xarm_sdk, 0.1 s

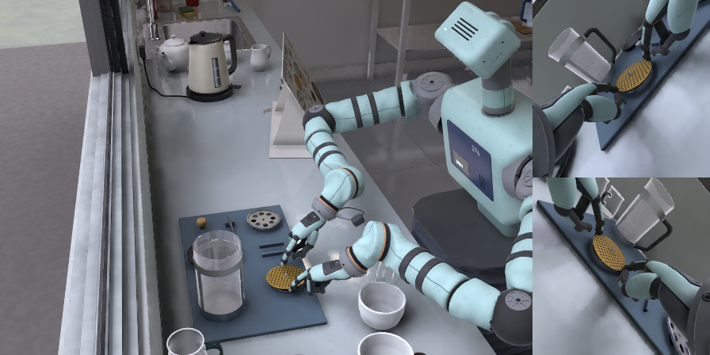R 543 10 12, 12 7 -99, 98 16 13, 0, tips 28 66 79, 26 92 102, 4 34 54. L 548 146 14, 13 -7 -99, -96 22 -14, 0, tips 28 -66 79, 26 -96 100, 5 -34 54. Base. Camera 866 1032 889, -20 -83 -52, -97 25 -2
right.set_servo_cartesian([542.6, 10.0, 12.2, 172.4, -2.6, 99.4])
right.set_gripper_position(0)
right.move_thumb(27.8, 65.8, 78.9)
right.move_index(25.8, 92.4, 101.9)
right.move_middle(4.1, 33.6, 53.8)
left.set_servo_cartesian([548.1, 146.2, 13.9, -171.9, -2.3, -103.4])
left.set_gripper_position(0)
left.move_thumb(27.8, -65.8, 79.2)
left.move_index(26.3, -95.8, 100.0)
left.move_middle(5.0, -33.5, 54.1)
base.move(0.0, 0.0, 0.0)

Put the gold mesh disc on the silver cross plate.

right.set_servo_cartesian([543.3, 5.5, 11.5, 172.4, -2.5, 99.8])
right.move_index(28.9, 93.6, 101.1)
right.move_middle(4.1, 33.6, 53.7)
left.set_servo_cartesian([548.4, 150.8, 11.1, -172.5, -2.1, -103.8])
left.move_thumb(27.9, -66.5, 78.4)
left.move_index(28.3, -94.8, 100.0)
left.move_middle(5.0, -33.4, 54.3)
base.move(0.0, 0.2, 0.0)
